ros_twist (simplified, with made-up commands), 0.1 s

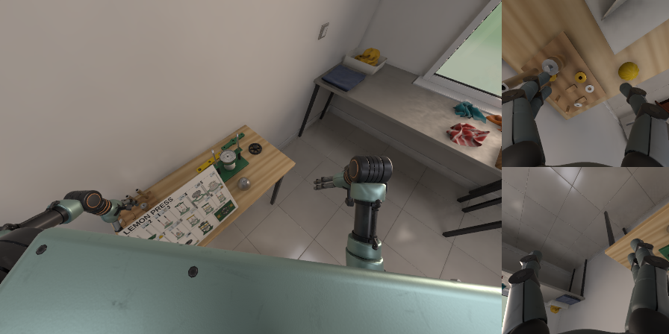R 434 -282 314, 27 -11 -96, 1 99 -12, 126, tips 0 -75 146, 12 74 147, -12 74 147. L 263 577 130, 5 -3 -100, -97 -22 -4, 104, tips 0 61 146, 12 -60 147, -12 -60 147. Base. Camera 119 11 892, 53 6 -85, 12 -99 0

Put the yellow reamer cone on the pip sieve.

right_twist: {linear: {x: 0.005, y: -0.001, z: -0.002}, angular: {x: 0.00, y: 0.00, z: 0.00}}
right_gripper: {position: 0.126}
right_thumb: {thumb_x: 0.000, thumb_y: 0.000, thumb_z: 0.000}
right_index: {index_x: 0.000, index_y: 0.000, index_z: 0.000}
right_middle: {middle_x: 0.000, middle_y: 0.000, middle_z: 0.000}
left_twist: {linear: {x: -0.213, y: -0.039, z: -0.106}, angular: {x: 0.13, y: 0.16, z: 0.00}}
left_gripper: {position: 0.090}
left_thumb: {thumb_x: 0.000, thumb_y: -0.021, thumb_z: -0.001}
left_index: {index_x: 0.000, index_y: 0.025, index_z: -0.001}
left_middle: {middle_x: 0.000, middle_y: 0.025, middle_z: -0.001}
cmd_vel: {linear: {x: 0.000, y: 0.000}, angular: {z: 0.00}}
